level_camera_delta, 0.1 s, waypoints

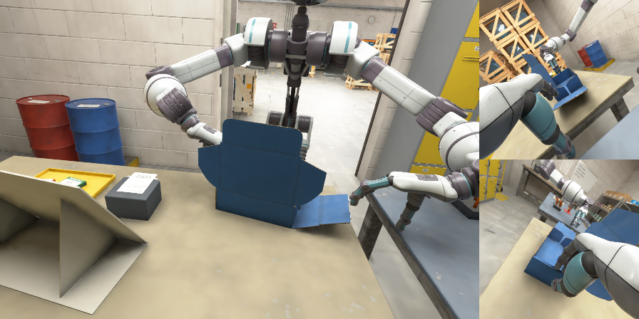R -37 402 734, 15 99 -6, 94 -16 -31, 24, tips 21 35 154, 30 80 155, 6 80 154. L 401 405 555, -37 92 12, 87 38 -30, 119, tips 22 11 152, 30 -127 154, 6 -128 155. Base. Camera 498, 3 44 90, 100 -6 0

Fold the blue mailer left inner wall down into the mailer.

R499512498501500502505t500500500i500500500m499510504 L458500514500500500488t500493502i500504501m500502500 B500500500
